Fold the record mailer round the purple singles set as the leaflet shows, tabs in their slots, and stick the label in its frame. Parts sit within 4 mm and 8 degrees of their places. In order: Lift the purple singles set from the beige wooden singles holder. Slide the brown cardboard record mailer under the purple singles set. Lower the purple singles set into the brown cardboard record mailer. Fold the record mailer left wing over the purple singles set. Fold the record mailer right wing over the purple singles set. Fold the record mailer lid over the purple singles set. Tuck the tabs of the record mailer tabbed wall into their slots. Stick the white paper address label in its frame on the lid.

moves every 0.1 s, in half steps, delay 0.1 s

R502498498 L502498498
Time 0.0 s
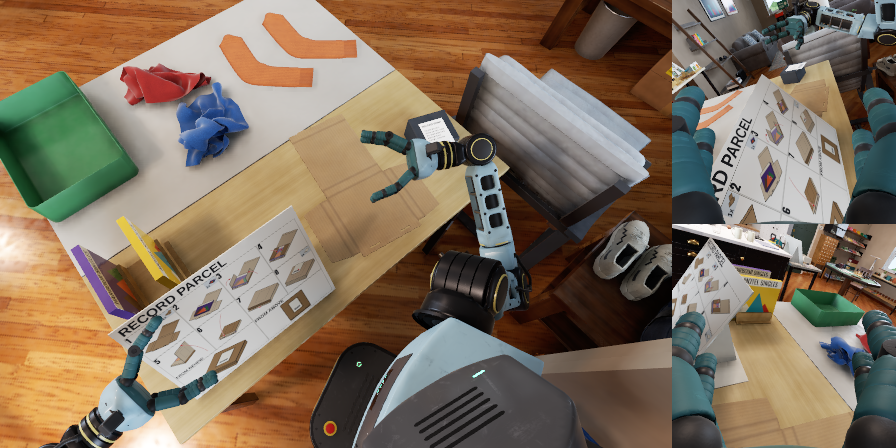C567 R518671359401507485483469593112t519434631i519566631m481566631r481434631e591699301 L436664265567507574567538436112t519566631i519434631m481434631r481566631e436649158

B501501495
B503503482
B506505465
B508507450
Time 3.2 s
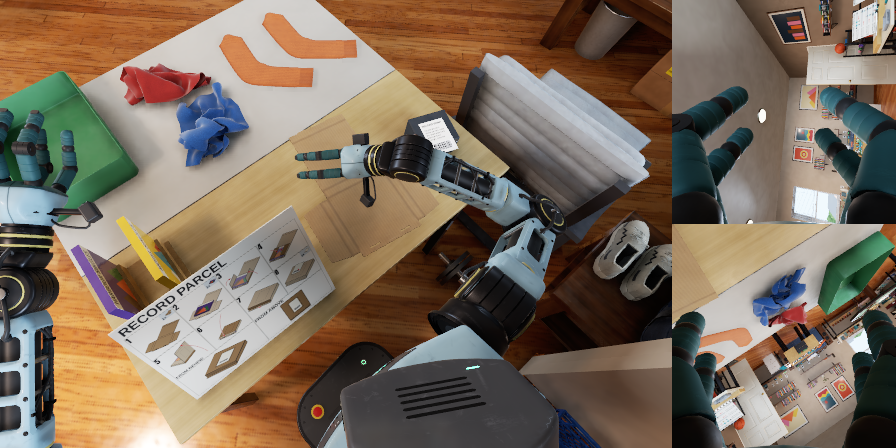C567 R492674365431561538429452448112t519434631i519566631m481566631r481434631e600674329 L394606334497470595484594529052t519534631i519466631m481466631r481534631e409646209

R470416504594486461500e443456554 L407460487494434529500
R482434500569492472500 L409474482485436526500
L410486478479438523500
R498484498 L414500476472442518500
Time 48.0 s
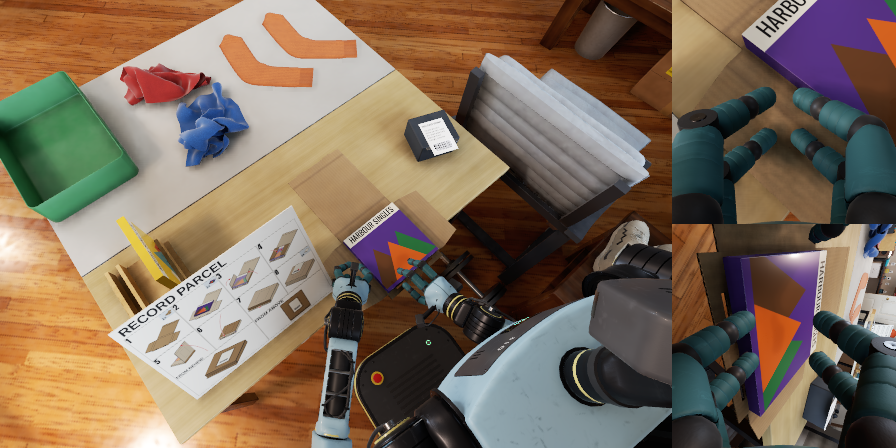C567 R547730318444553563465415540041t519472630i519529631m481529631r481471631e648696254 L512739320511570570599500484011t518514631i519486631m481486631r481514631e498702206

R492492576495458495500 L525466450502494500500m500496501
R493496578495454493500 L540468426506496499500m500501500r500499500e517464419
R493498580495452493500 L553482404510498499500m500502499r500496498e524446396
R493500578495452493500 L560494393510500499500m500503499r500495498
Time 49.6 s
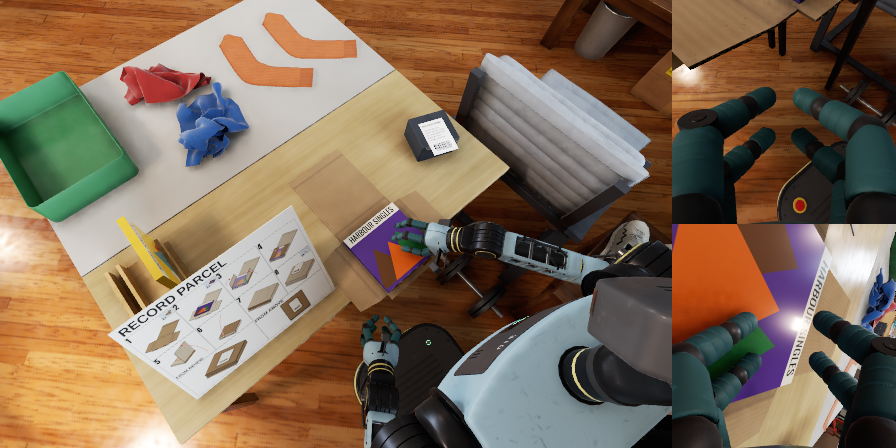C567 R544732343425561526442421520040t518473631i519529631m481529631r481473631e658702306 L530755289509559580599500489011t518514631i519486631m481485631r481514631e517688178

hold
Rt500495501r500495501
hold
Rt500495501r500494501 L498500502
Rt500495501
Rr500494500
Rt500494501 L500502500
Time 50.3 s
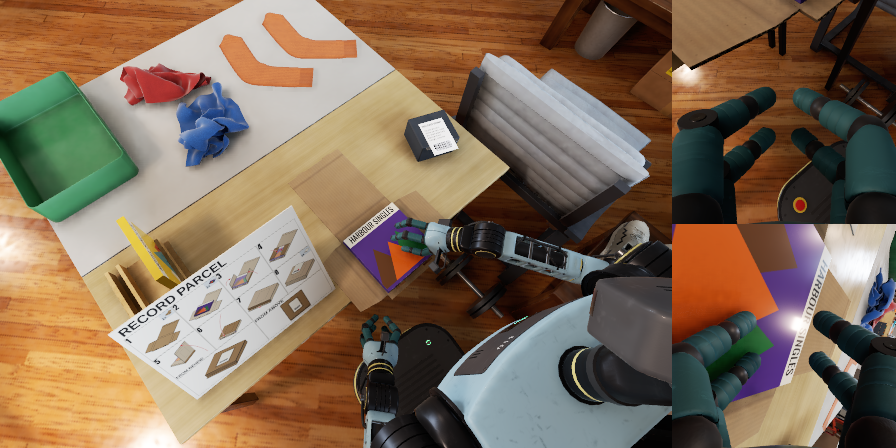C567 R544732343425561526442421520041t519472631i519529631m481529631r481473631e658703306 L530755290509559580599500489011t518514631i519486631m481485631r481514631e517689178

Rr500493500
hold
L490500514502500500500
Rt499494501 L472498534504500499500
Rr500493501 L460492548506500499500
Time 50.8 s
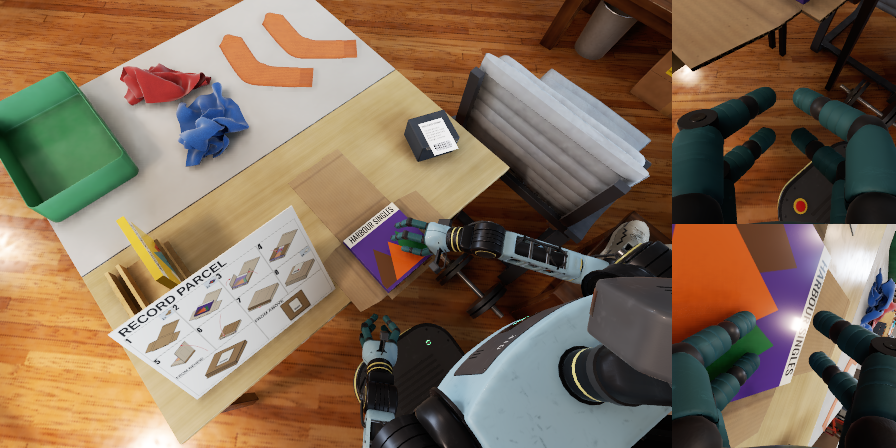C567 R544732343425561526442421520041t519472631i519529631m481529631r481472631e658702307 L529755291509559581599500489011t518514631i519486631m481485631r481514631e516689178

L460482550508500499500
Rt500493501 L469466539508500499500
L483448523508500499500
Rt500493500 L494436513504500499500e481486493
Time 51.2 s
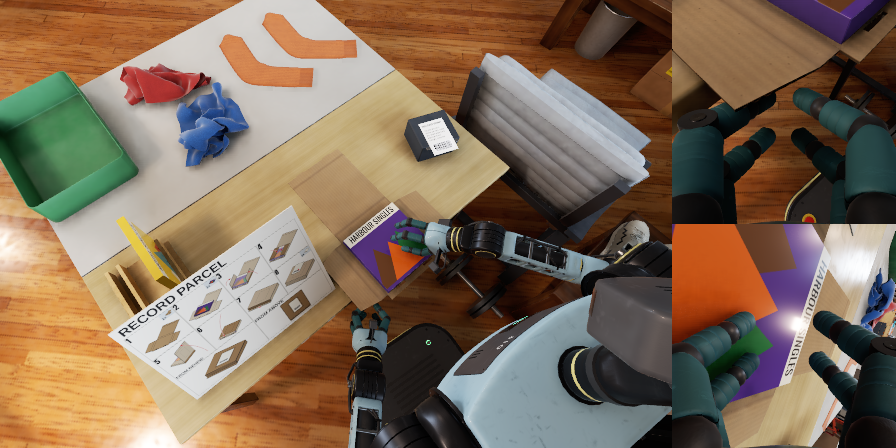C567 R544732343425561526442421520041t518471631i519529631m481529631r481471631e658702307 L523752298509555583599500489011t518514631i519486631m481485631r481514631e510692183

L502430514498500500500e483488494
L505430524494502501500
L509430533488506502500t501499500
L511436539482506502500
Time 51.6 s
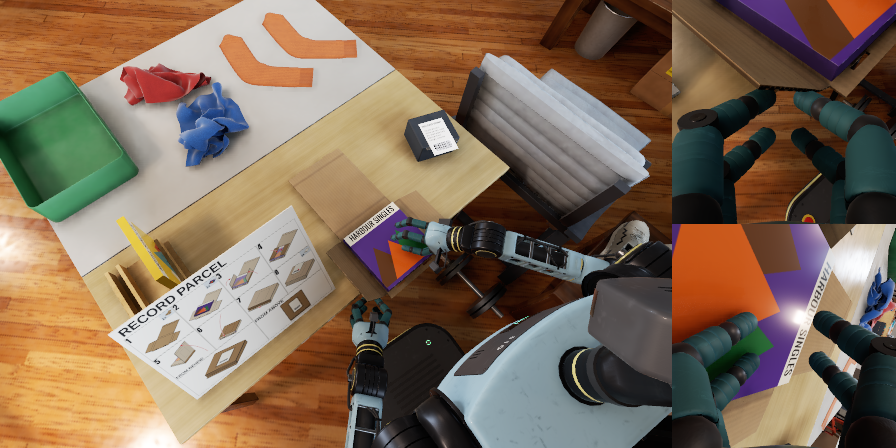C567 R544731343425561526442421520040t518473630i519529631m481529631r481472631e658702307 L523741300510557582599500488012t517514631i519486631m481485631r481514631e507690182

Rt500491502r500492502 L514442542476504503500
L520454542472496502500t502502501
R500508498 L524462541470484502500
L526472539468476500500
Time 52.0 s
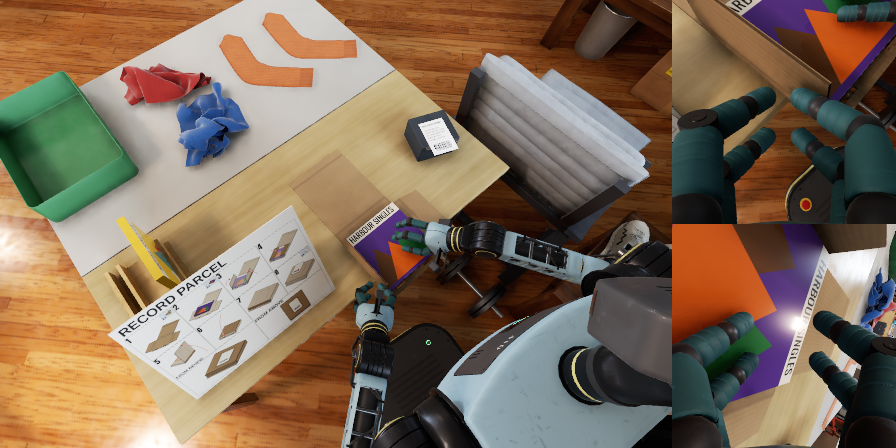C567 R544732343425561526442421520042t518470631i519529631m481529631r481471631e658702307 L525733306510565575599500487010t518512631i519486631m481485631r481514631e505696190

L525478537465472499500
L525486533464470499500t500502501
L522492531463470497500t500503501e564548612
Rr500494500 L522498529463470495500e560536611
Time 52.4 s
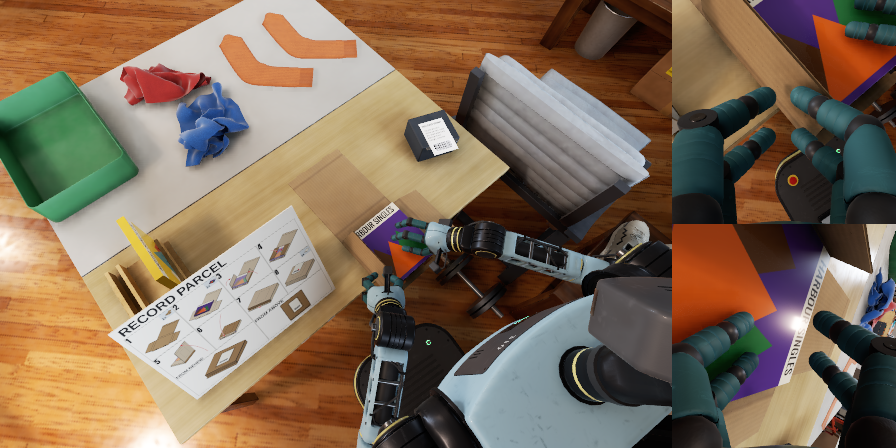C567 R544732343425561526442421520042t518470631i519529631m481529631r481471632e658702306 L528729312498580560600499504009t519512631i519486631m481485631r481514631e516707205

L522502527465470493500t500504501e555524607
Rt501494501 L520504526466470491500t500504501
L517504524470470486500t499505501
L515506522471470482500
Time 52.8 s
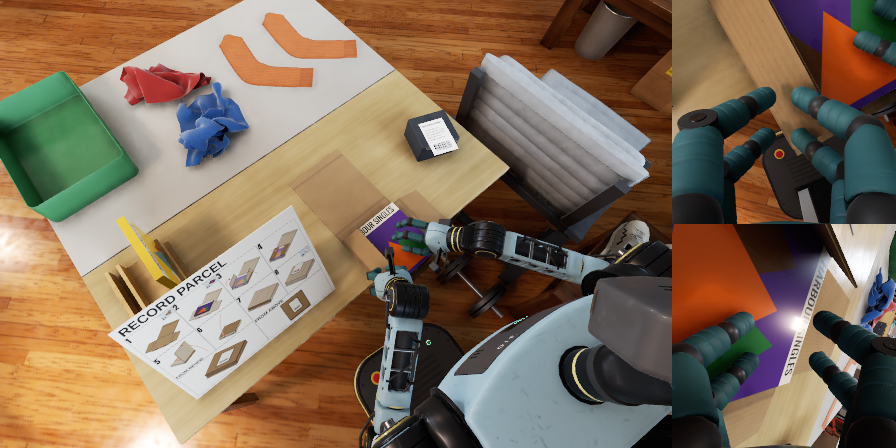C567 R544732343425561526442421520042t518471631i519529631m481529631r481471631e658702307 L531730316493590543598497521010t519513631i519486631m481485631r481513631e525712222

L515508520475470477500
L515508518478470473500t500504501r500503501
Rt500493500 L512510516480470470500r500505501e531494548
L510512515481470468500e514494542
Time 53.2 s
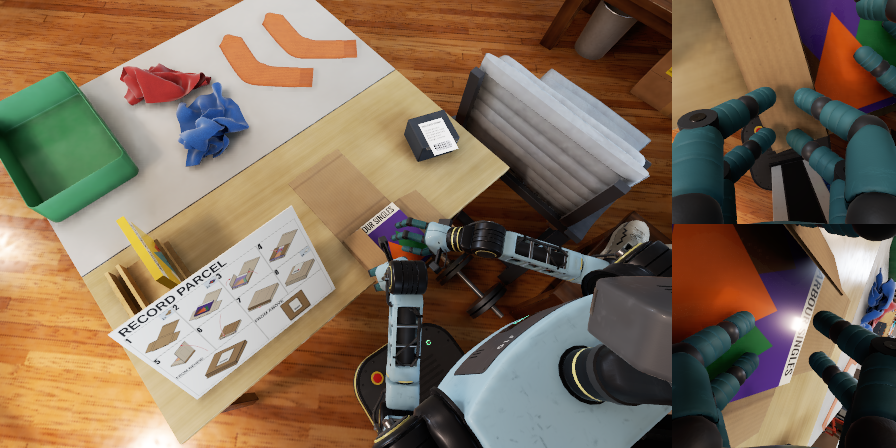C567 R544732343425561526442421520042t519471631i519529631m481529631r481471631e658702307 L533731318499596529592489538012t518515631i519486631m481485631r481510630e533712233

L508512515481470468500r500507502e501494538
L508514513484470470500r500508502e492496533
L508514513484472472500t501500500r500508503e488496528
L508520511485478480500r500508503e483498521
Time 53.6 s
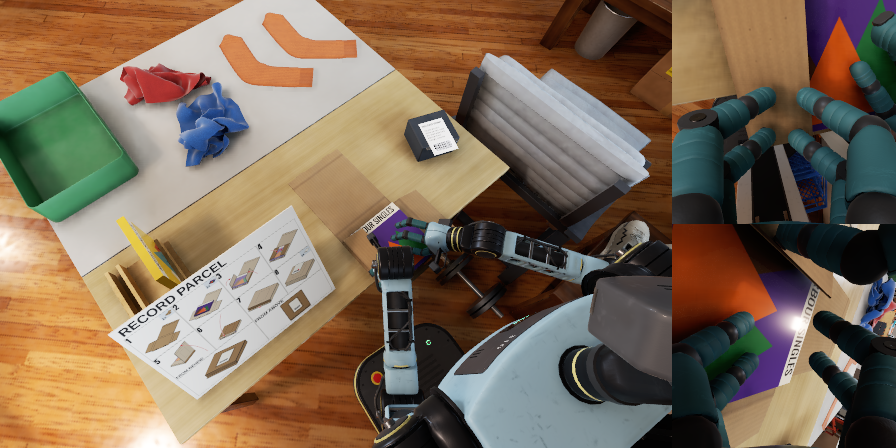C567 R544732343425561526442421520042t519471631i519529631m481529631r481471631e658702306 L535732320511597521582480553014t518517632i519486631m481485631r481511630e534711240

L507526509488484489500t500498500e482500515
L507528507t500497499r500501500e485502506
Lm500502500r500497499
L502514502r500496499
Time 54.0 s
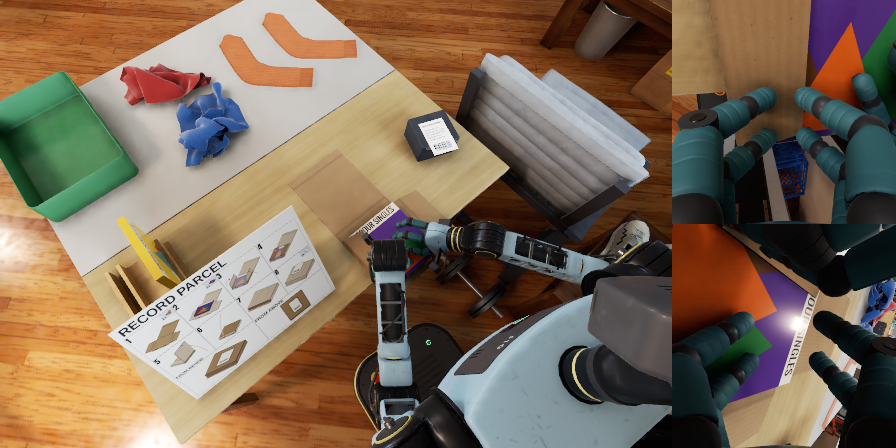C567 R544732343425561526442421520042t519471631i519529631m481529631r481471631e658703306 L536735322517597515574478563011t519515631i519487630m481487630r481518632e532711243

Rt501494501 L502514502500500500500i500498501
hold
Rr500494501 Li500497502m500498502
R502504500t500502501i500494500m500494500r500502501 Lm500497502
R520482501494504501500t500511501i500488500m500488500r500511501 Li500496502
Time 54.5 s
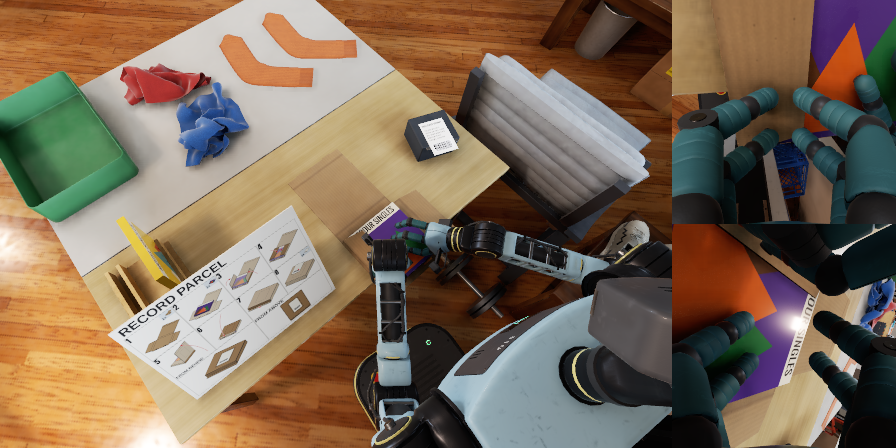C567 R544732343425561526442421520042t519471631i519529631m481529631r481471631e658703307 L536735322516598514574478564010t519514631i519488630m481488630r481515631e531711244

R539458505490508503500t500512500i500488500m500488500r500512500 Li500495503m500496503
R551454503481512507500t500512500i500489500m500492500r500513500 Lm500495503
R553470503473516508500i500495500m500494500r500507500 Li500494503
R551488501465522509500t500506498i500492497m500491497r500509497 Li500493503m500494503
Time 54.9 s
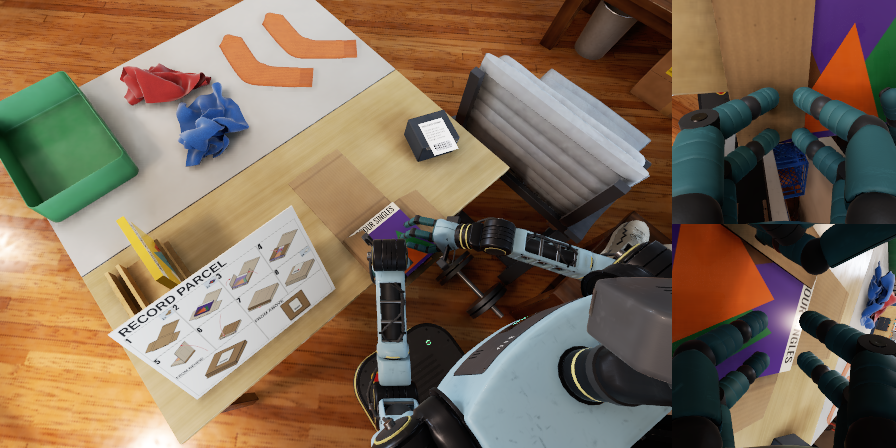C567 R549727343425561526444421526019t519482631i519518631m481518631r481481631e663700307 L536735322516598514574478564009t519514631i519489630m481489630r481515631e531711244

R549500501461524511500t500516493i500477489m500475489r500524489 Lm500494503
R546504500459526512500t500501500i500499500m500499500r500501500 Li500493503m500493503
R546508500459524512500m500505502 Li500492503
R546506500459524512500t500493503 Lm500493503
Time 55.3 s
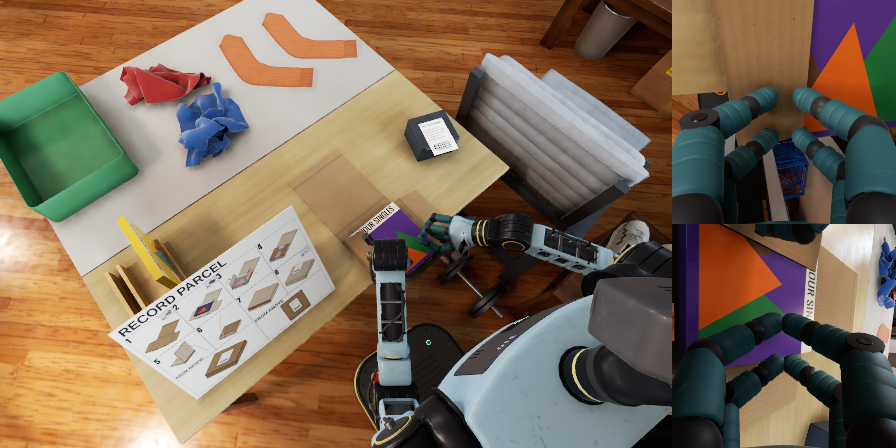C567 R558726343425562522453426549000t519493628i519505627m481506628r481494628e670695304 L536735322516598514574478564010t519514631i519488630m481488631r481515631e531711244

R547508502461526511500 Li500492503m500492503
R546508500459526510500 Li500491503
R546508500459526510500 Lm500492503
R546508500459524510500r500499500 Lm500492503
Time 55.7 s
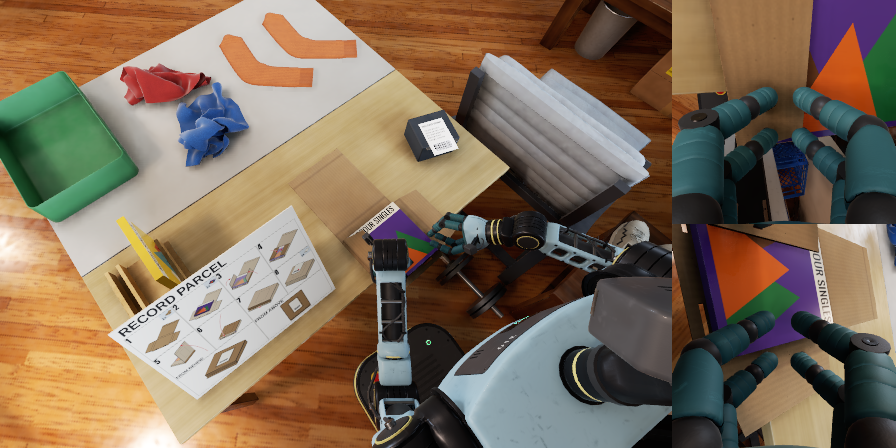C567 R566727343423561518467438571011t519486631i519513631m481513631r481487631e676689299 L536735322516598514574478564010t519514631i519487631m481487631r481515631e531711244

R546508500461524511500 Lm500492503
R546508500461526511500 Li500491504m500491503
R546506500461526511500
R546508500459526512500 Li500490503
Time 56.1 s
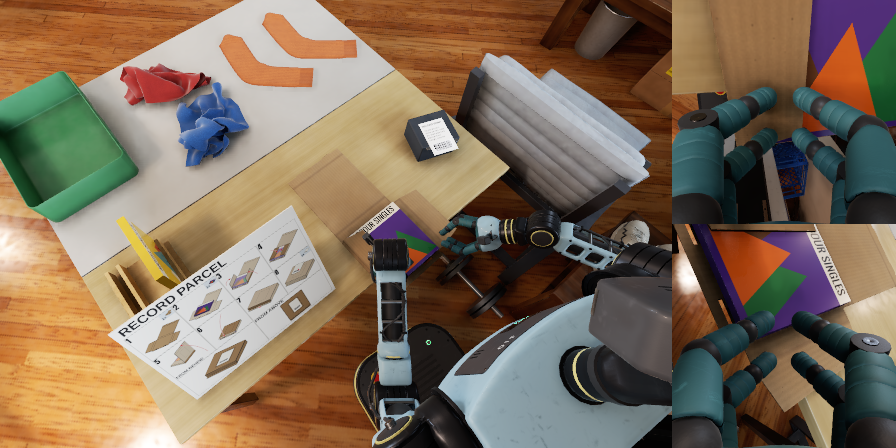C567 R574728343422560515482454587012t519486631i519513631m481514631r481486631e681683295 L536735322516598515574478563011t519514631i519487631m481487631r481515631e531711244

R547508502459524512500 Li500490503
R545510502461524509500 Lm500491503
R542514500461524509500
R540522498463522509500 Lm500491503
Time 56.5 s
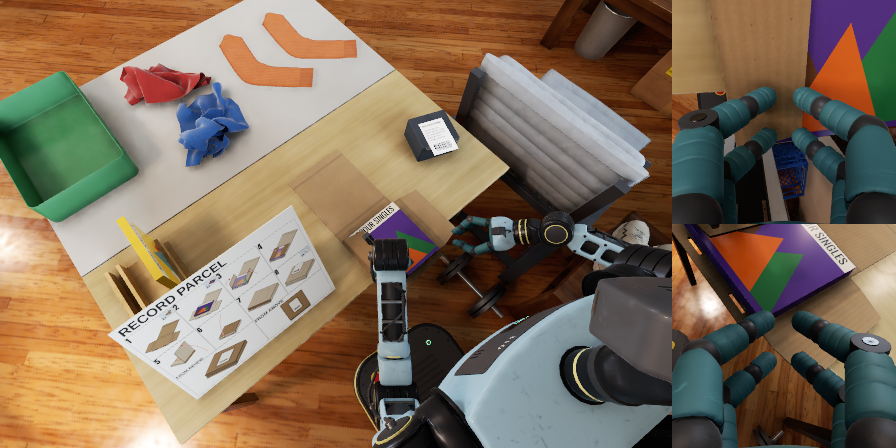C567 R582729342420558512497475597012t519486631i519513631m481514631r481486631e685678291 L536735322516598515574478564011t519514631i519487631m481487631r481515631e531711244

R536532497467520509500 Li500490503
R527556494475516508500
R517580494480512505500
R505604493 Lm500491503
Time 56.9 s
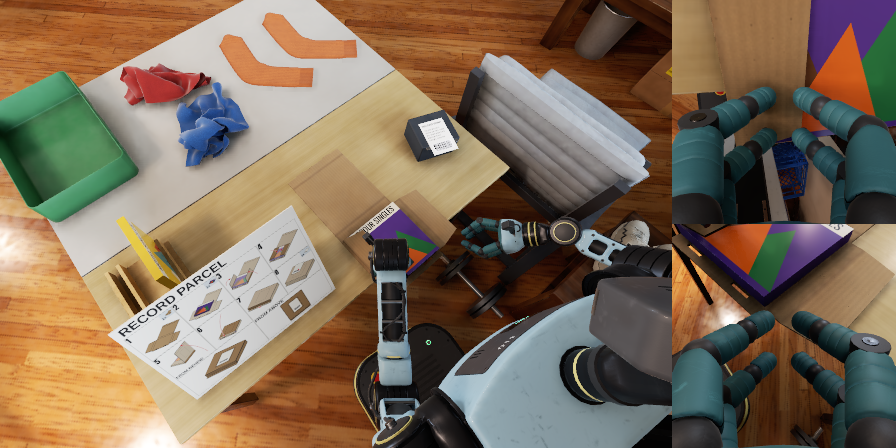C567 R588734342418556511510495599012t519486631i519513631m481514631r481486631e685677286 L536735322516598515574478563011t519514631i519486631m481486631r481515631e531711244

R495614495
R478592513 Li500490503m500490503
R460556532
R455514543500500500500
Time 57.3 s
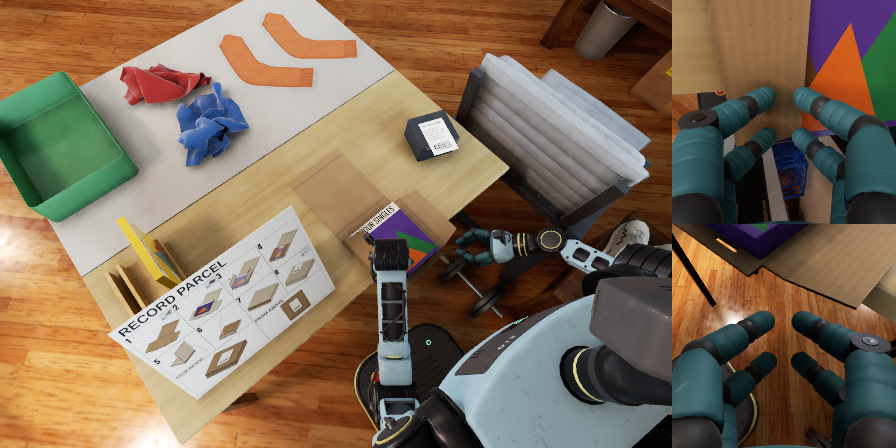C567 R588751342417555510513500599012t519486631i519513631m481514631r481486631e679686286 L537735322516598515574478563011t519514631i519486631m481486631r481515631e531711244

R461484542
R474458530500502502500 Li500490503
R484438516501502504500 Li500490503
R484430504500500500500
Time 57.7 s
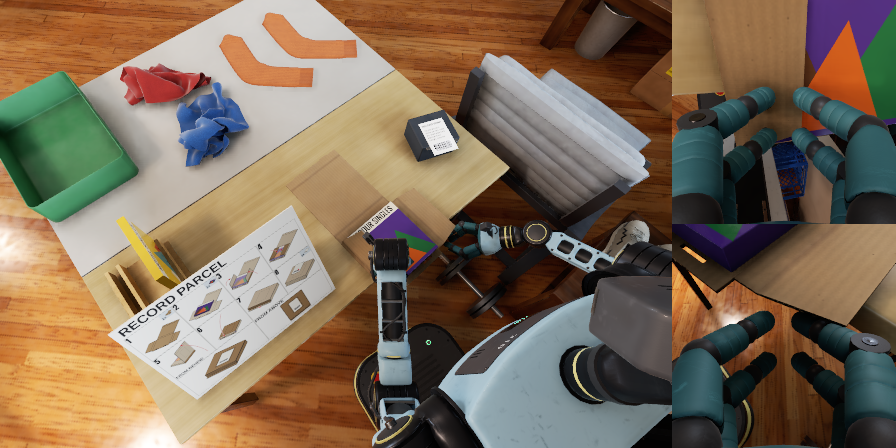C567 R582751348417555510513500599011t519486631i519513631m481514631r481486631e676690292 L536735322516598515574478564012t519514631i519486631m481487631r481515631e531711244

R480426499499498496500i500502501
R467426496498494488500
R459430498498490484500t501499500
R461436513499484480500 Lm500490503
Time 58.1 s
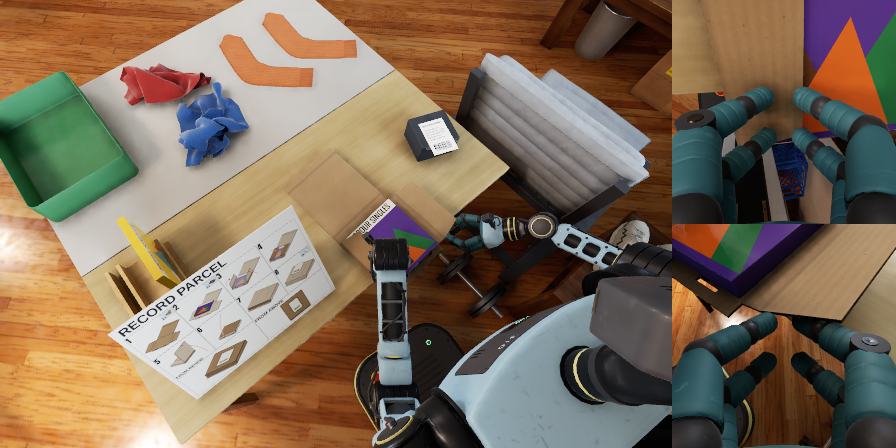C567 R580740349418557510512500599009t518489630i519514631m481514631r481486631e680686296 L536734322515598515574478564013t519514631i519484631m481486631r481515631e531711244

R468442535500480482500t501495502
R469452565500476486500t502495502 Li500494504
R459464586499474490500
R439476601499472494500t501496501
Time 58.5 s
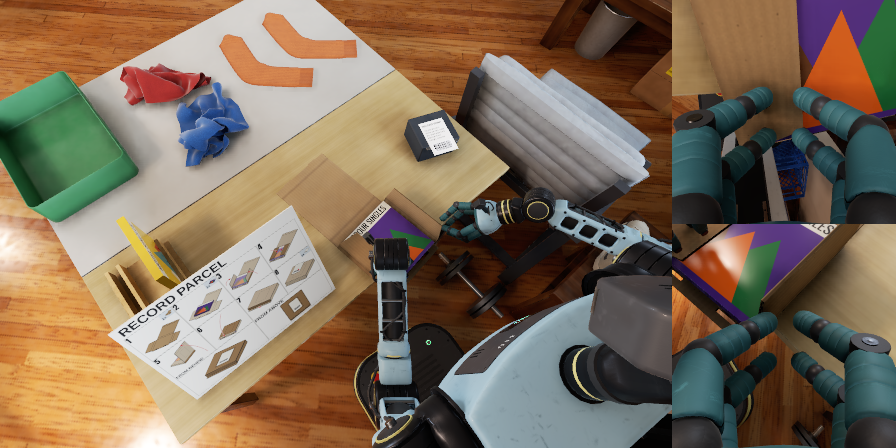C567 R575731352423564503503500600011t518488631i519514631m481514631r481486631e678684309 L536735322515598515574479564014t519514631i519484631m481486631r481515631e531711244

R423482599501472496500 Li500494503m500490503
R415486570501474496500
R414490534503480494500t500499500 Li500494503
R419494497503486490500t500500499
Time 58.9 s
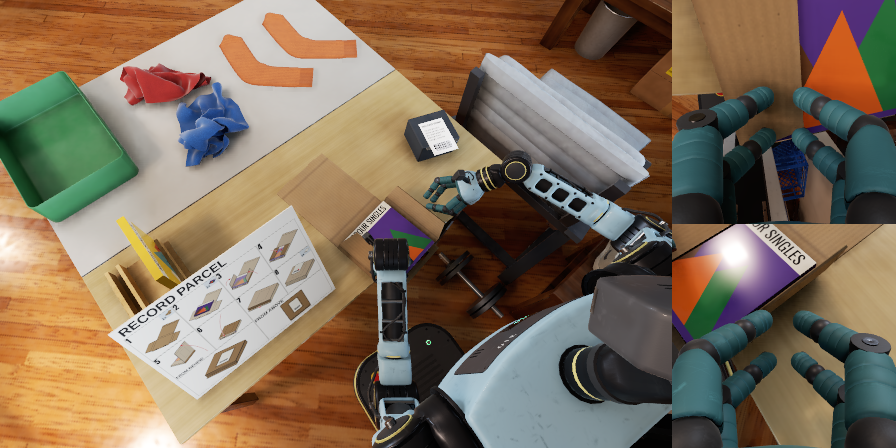C567 R564727368427567489486500599014t519484632i519514631m481514631r481486631e664690327 L536735322515598515574479564013t519514631i519485632m481486631r481515631e531711244

R423498470504492487500t499500500
R428500458504496487500 Li500495503
R433502453504498487500t500500501
R439510456505498489500
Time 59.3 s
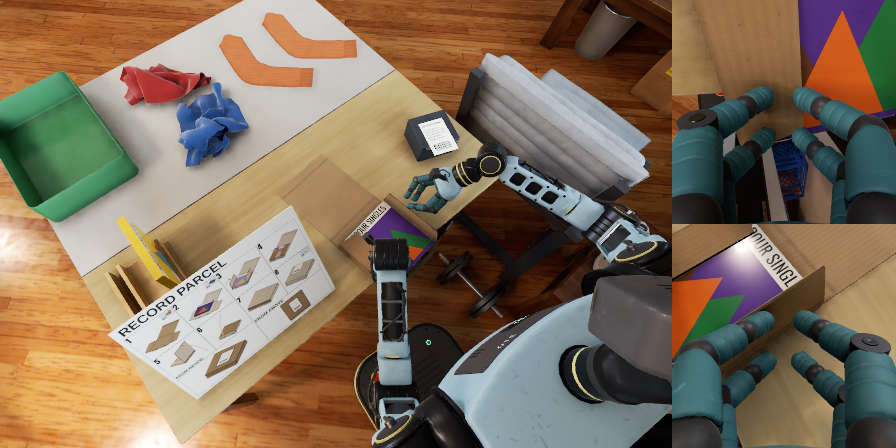C567 R551727366432572485479500598013t518485631i519515631m481514631r481486631e652693333 L536735322516598515574478564013t519514631i519485632m481486631r481515631e531711244

R448520459503498490500
R461532469
R475536479t500497501
R486532488t500499500 Li500496502
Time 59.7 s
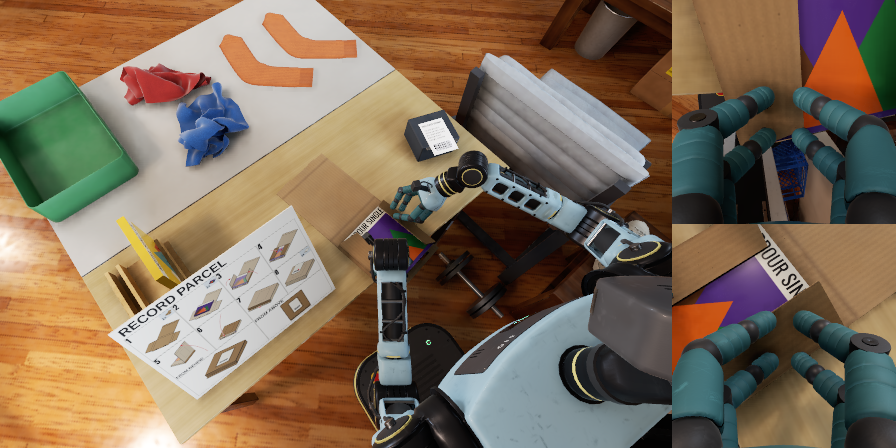C567 R543729360436576486478500598011t519487631i519514631m481514631r481488630e645695334 L536735322515598515574479564013t519514631i519485632m481486631r481515631e531711244

R493522495r500495503
Rt500501500r500494503
Rr500493503
Rt500501500r500493503
